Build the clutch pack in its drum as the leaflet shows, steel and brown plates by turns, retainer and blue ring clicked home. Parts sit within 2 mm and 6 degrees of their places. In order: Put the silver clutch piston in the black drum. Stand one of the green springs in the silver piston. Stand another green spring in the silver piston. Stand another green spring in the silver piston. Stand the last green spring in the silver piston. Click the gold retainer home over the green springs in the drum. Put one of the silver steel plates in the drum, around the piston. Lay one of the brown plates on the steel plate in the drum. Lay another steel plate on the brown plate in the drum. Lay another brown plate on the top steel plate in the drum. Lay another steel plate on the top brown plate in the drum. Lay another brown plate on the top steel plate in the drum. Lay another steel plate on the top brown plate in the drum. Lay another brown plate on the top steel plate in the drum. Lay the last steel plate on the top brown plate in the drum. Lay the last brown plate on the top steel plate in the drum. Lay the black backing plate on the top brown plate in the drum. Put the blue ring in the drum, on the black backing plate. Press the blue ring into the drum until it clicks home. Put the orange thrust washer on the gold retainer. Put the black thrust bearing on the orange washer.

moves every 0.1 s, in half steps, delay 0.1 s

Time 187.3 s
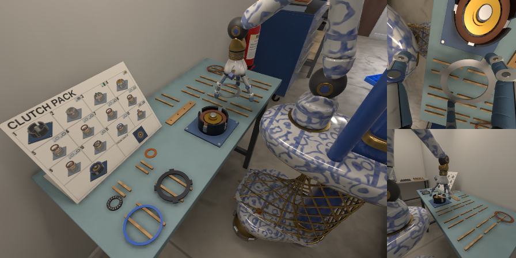C544 R541620428508599493433510574142t500412643i568539647m431538646e598510414

R444516407498480502500
R448524412498478502500
R462532433498482502500
R476534456498488502500
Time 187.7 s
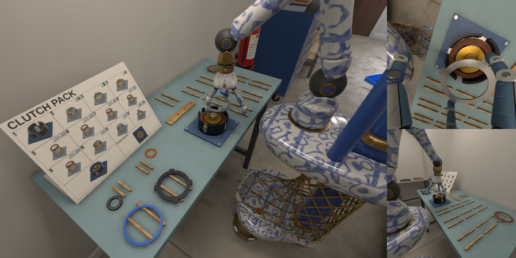C544 R530624409508599494423510562142t500412643i568539647m431538646e588513413

R488522479
hold
hold
hold
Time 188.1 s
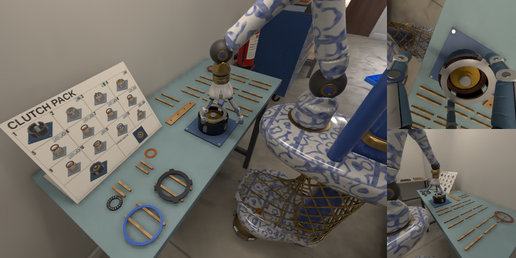C544 R528628405508600494420510560142t500412643i568539647m431538646e585514413

hold
hold
hold
R500502502500498500500
R502504502
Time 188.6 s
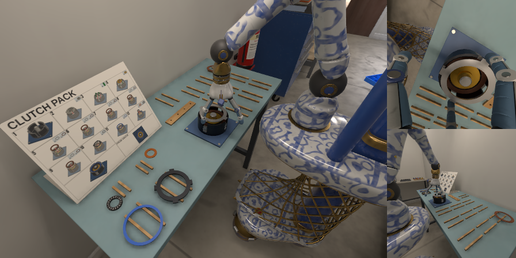C544 R528628405508599494420510559142t500412643i568539647m431538646e585514413

R502508502500498500500
R502512500
R500520500
R500528500
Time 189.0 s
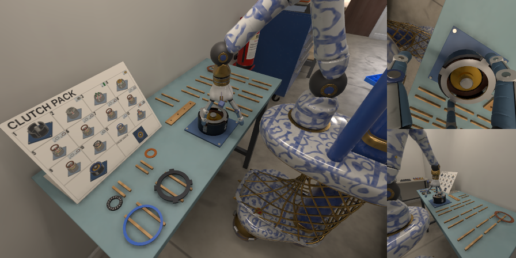C544 R528631406508599494420510559142t500412643i568539647m431538646e583515414

R500526500
R500516500
R500506500
hold
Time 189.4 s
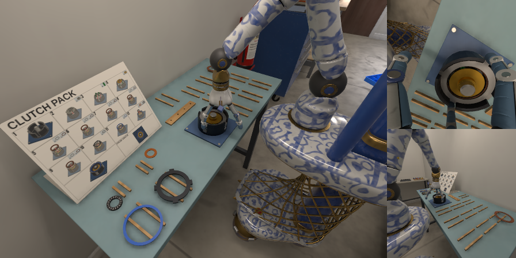C544 R528635406508599494420510559142t500412643i568539647m431538646e581517415

hold
R500502500i498500500m502500501
Ri499500500m501500500
Ri500501500m500501500
R500498500t500498499i500501500m500501500
R500494500t500497499i501501501m499501501
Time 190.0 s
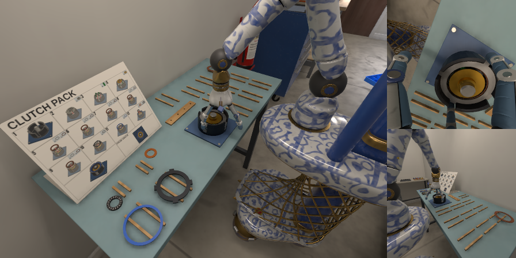C544 R528635406508600494420510559142t500412643i570539646m429539645e581517415

R500488500t500497498i502501500
R500476500t500496497i505503498m495503498
R500466500t500500499i505503497m495504497
R500458500t500502501i504503497
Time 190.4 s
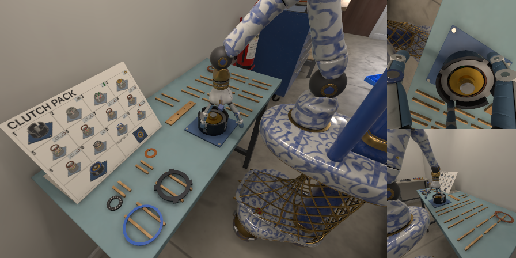C544 R528632406508600494420510559142t500408641i573541645m427541645e584515414

R502458500500500498500t500504503m498502499
R500472500t500503502
R500490500
hold
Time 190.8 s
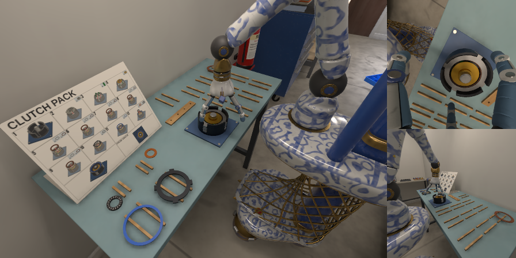C544 R528625405508599494420510559142t500411643i576543643m423544643e587514413

hold
Rm501500500
Rt500501501i499500501
Rt500503502i498499502m503499502
Rt500505503i496498503m504498503
Rt500505503i496498503m504498503
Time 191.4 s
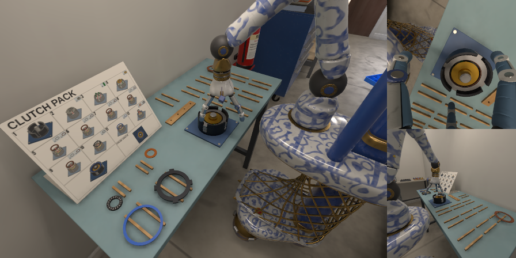C544 R528625405509599494420511559142t500415645i574543645m426543645e587514413

hold
Ri498499501m502499501
Rt500501500
hold
R500498504500498500500t500503500i497499500m503498500
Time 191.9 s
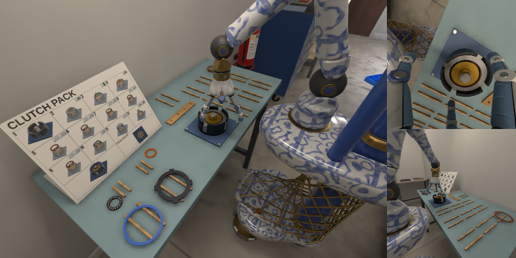C544 R528625405509599494420511559142t500418647i571541647m429541647e587514413

R501494516500490502500t500508500i493496500m508496500
R503492532502482502500t500512500i490494500m510494500
R504492548502472502500t500510500i491494500m509495500
R505494560502464502500t500508500i491495500m509495500
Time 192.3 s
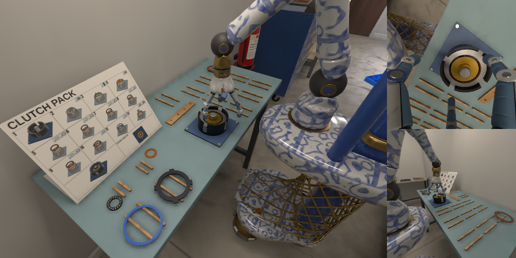C544 R528624412508600496413509548125t500430647i561535647m439535647e588513414

R506496570502462502500t500506500i491495500m509495500
R507496574502462504500t500505500i491495500m509495500
R507498578502460504500t500506500i491495500m509495500
R507498578502460504500t500506500i491495500m509495500
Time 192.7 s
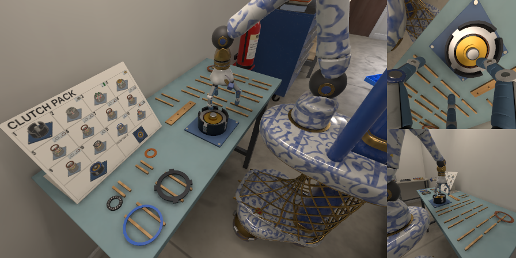C544 R530623427506600499402507521104t500437647i551529647m449529647e590513418

R507500578502460502500t500507500i490494500m509494500
R507500578500460502500t500508500i490494500m509494500
R509500578500462504500t500508500i490494496m510494496
R509500578502462504500t500508499i490494491m510494491
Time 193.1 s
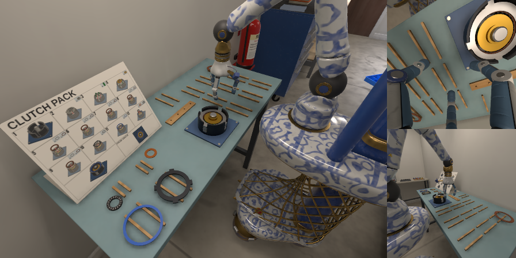C544 R531623444504600500400504492080t500447647i539522646m461522646e591514423

R507502576502460504500t500508499i490494487m510494488
R507502576500460504500t500509497i490494489m510494489
R507502578500462504500t500511492i496498494m504498494
R509504578500460502500t500512489i496498498m504498497
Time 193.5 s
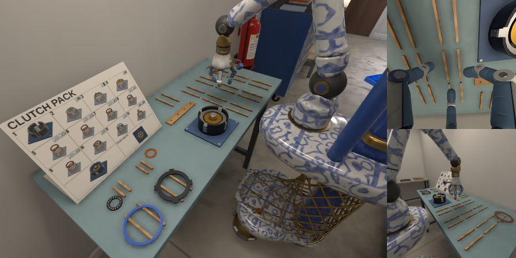C544 R532623460501600501407501463054t500458644i527515633m473515633e592516430

R507504578500460502500t500512489
R507504578500460504500t500510496i495497498m505497498
R507504578500462504500t500510500i485491492m515491492
R507506576498462504500t500496502i501500500m501500500e509524551
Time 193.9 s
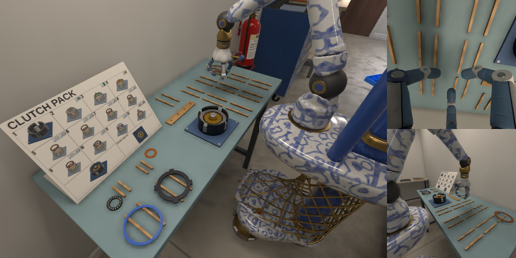C544 R534624477499600500422499438035t500472635i521512631m479512631e592519439

R507508576498460502500t500498498i504502502m497502502e509526555
R509508578500460502500t500498497
R507508576500462502500
R507510576498462504500t500502499
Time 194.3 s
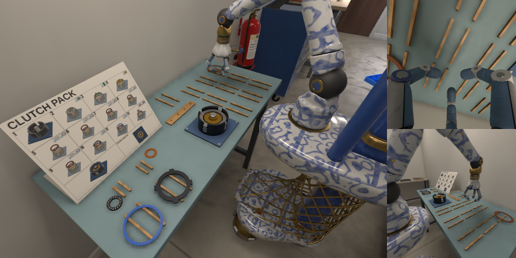C544 R535626493498600498443497418041t500470633i524514632m476514632e593526451

R509512578498460502500
R509512576498460502500
R507514576498462502500
R507516574498462502500
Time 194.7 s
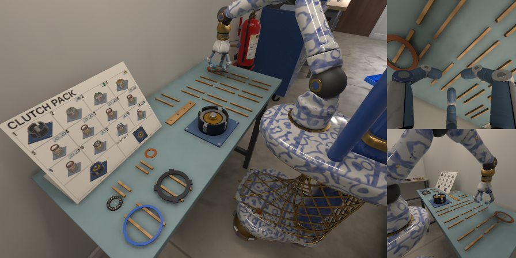C544 R536628509498600494469494405041t500472633i525514633m476514632e593535463

R507520574498460502500
R506524570498460500500
R506528564498462500500
R503532552500464500500
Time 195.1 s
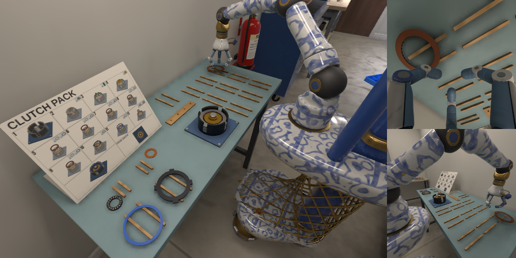C544 R537633524499600491498491400041t500472633i525514633m476514632e591549473

R503532534500470500500
R502528520500478500500
R501516508500488502500
hold
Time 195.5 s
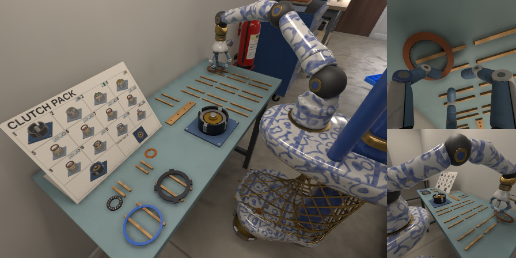C544 R538639529500599490515490402041t500472633i525514633m476514632e589557477

R500500500502500500500
hold
hold
hold
hold
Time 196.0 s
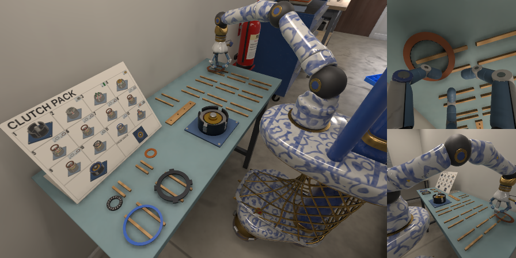C544 R538639529500600491515491402041t500472633i525514633m476514632e589557476

R502502500500494502500
R504506500500486502500
R506508501500482502500
R504510502500484502500
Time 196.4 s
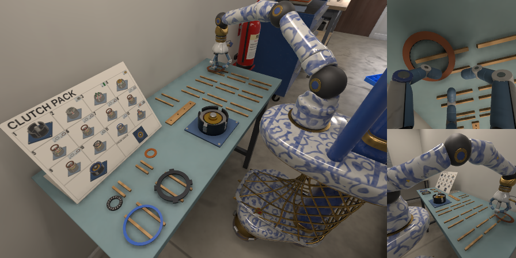C544 R539640529500600491524491403041t500472633i525514633m476514632e590557477

R502514500500490502500
R500518500
R500522500
R500526500
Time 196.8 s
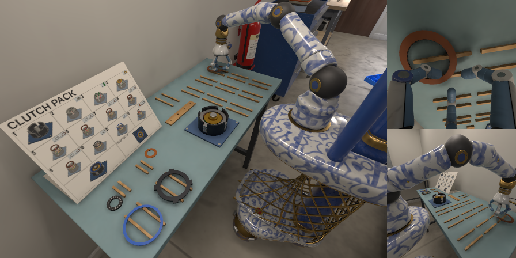C544 R539644530500600491528491404041t500472633i525514633m476514632e591558478

R500522500
R500514500
hold
hold
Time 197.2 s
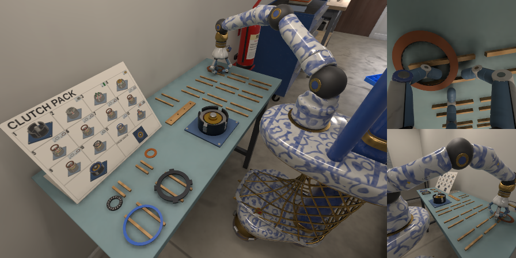C544 R539647530500600491528491404041t500472633i525514633m476514632e590560478

hold
R500500500
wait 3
Rt500505500i496498500m504498500
hold
Rt500505500i496498500m504498500
Rt500503500i496498500m504497500
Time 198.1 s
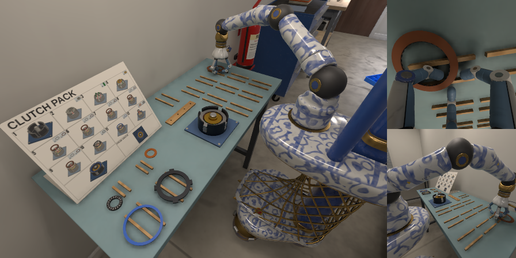C544 R539647530500600491528491404032t500476633i521512633m479512632e591560478

Rt500503500i496498500m504497500
Rt500503500i496498500m504497500
Rt500503500i496498500m504498500
Rt500504500i496498500m504498500
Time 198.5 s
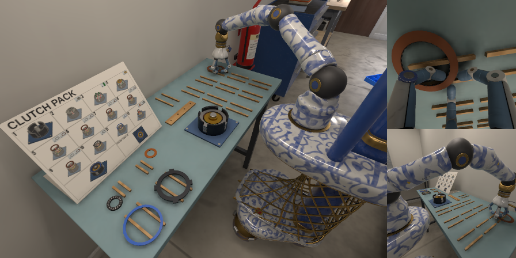C544 R539647530500600491528491404023t500480633i517510633m484509633e591560478

Rt500504500i496497500m504498500
Rt500504500i496497500m504498500
Rt500502500i496497500m505498500
Rt500502498i496498497m504498497
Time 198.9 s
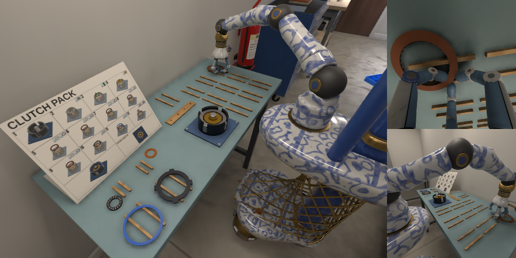C544 R539647530500600491528491404015t500483633i513508633m487508633e591560478

Rt500503497i496497496m504497496
Ri497498497
R500498500t500504498i496497498m503497498
R500494500
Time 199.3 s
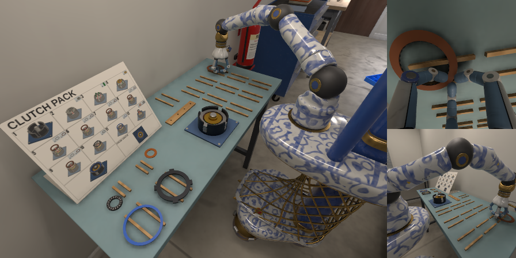C544 R539647530500600491528491404013t500484632i512508632m489507632e591560478

R500488500
R500480500i497497498
R500470504
R499462508
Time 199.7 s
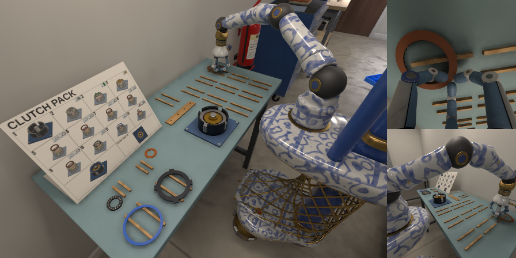C544 R539643530500600491528491404012t500484633i511507632m490507632e591558478

R497458510
R495458512t500506497i496497497m504497497
R497464510500502500500i495496497m504497497
R497472506502508500500t500507496m505497497
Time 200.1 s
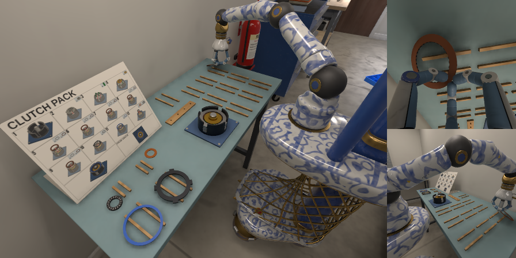C544 R538635532499600491528492404008t500484633i508506630m492506630e590558477

R498482498504514498500t500508495i496496497m505496497
R501492486506518497500t500509495i495496497m505496497
R504498476508522499500
R506498471510524499500t500510493i493495496m507495496
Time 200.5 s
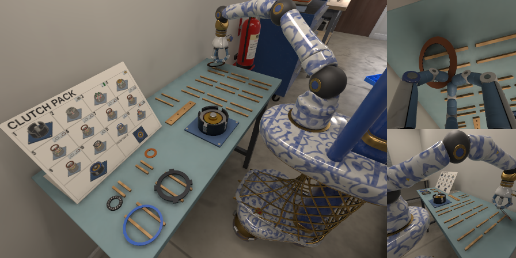C544 R538633530500600495515496401006t500484634i507505630m493505630e591551474

R504498476508522499500
R502500482504516500500t500511492i493494494m507495494
R501500490502510500500
Ri492494494m508494494
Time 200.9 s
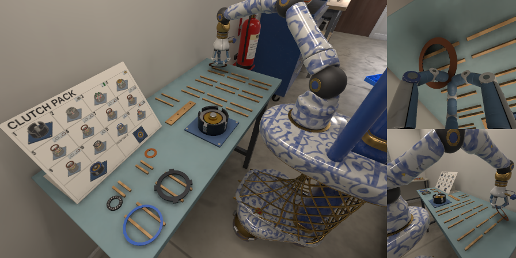C544 R539633526500600500502500400005t500484634i506505630m494505629e592545471

hold
hold
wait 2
R500506496
R501514494
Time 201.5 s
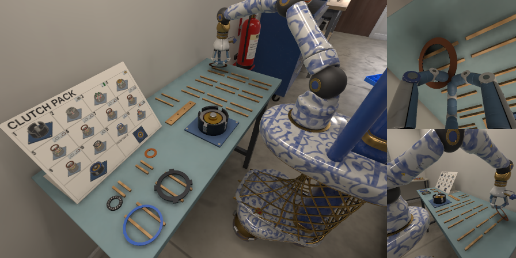C544 R539633526500600500502500400005t500484634i506505630m494505630e592545470

R501522490
R501528488
R501534488
R501536488
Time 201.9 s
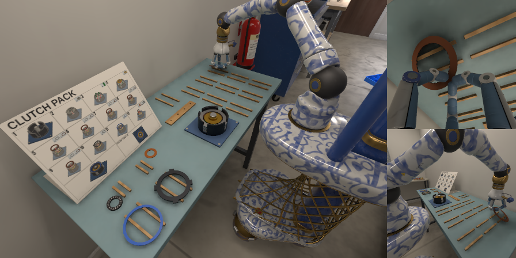C544 R539639523500600500502500400006t500485634i506507631m494506631e592545471

R499536492
R499536492
R500528496
R500520498
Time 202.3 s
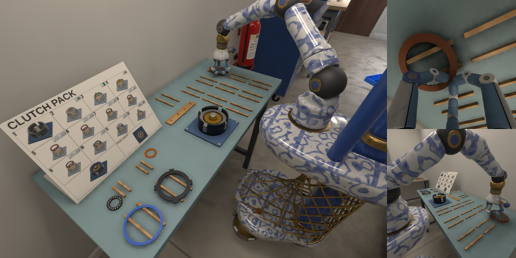C544 R539646522500600500502500400007t500486632i506508632m494508632e591547472

R500512498
R500508498
hold
hold
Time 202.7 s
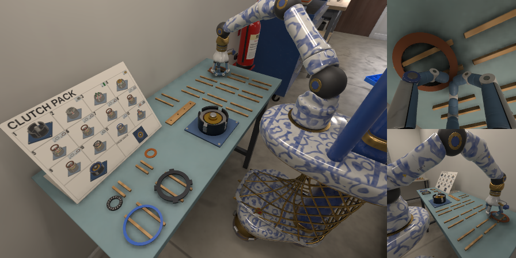C544 R539648522500600500502500400007t500486632i506509632m494508632e591548472

hold
R500502500500500500500t500508495i494493492m506493492
Rt500499499i503499497m497499497
R500500500t500489502i514505500m486505500
Rt500486502i518507502m482507502
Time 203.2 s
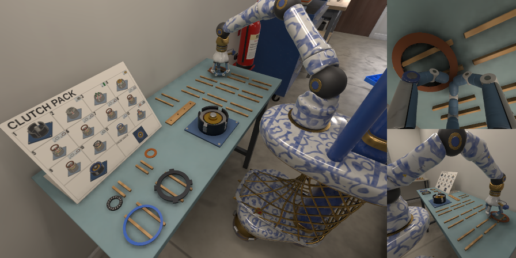C544 R539648522500600500502500400012t500484631i509509630m492509630e591548472

Rt500486502i518507502m481507502
Rt500491501i510503501m490503501
Rt500494500i504500500
Ri500499500
